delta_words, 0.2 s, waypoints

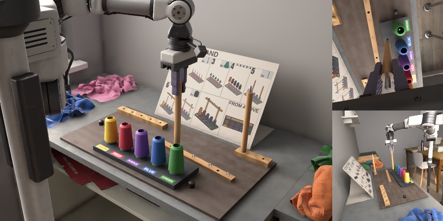R 40 414 1012, 0 100 0, -63 0 -78, 18. Base. Camera 687, 0 43 90, 100 -1 0

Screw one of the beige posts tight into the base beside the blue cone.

R left 1 down 29 near 1 tipaway 0 close 6 B500500500
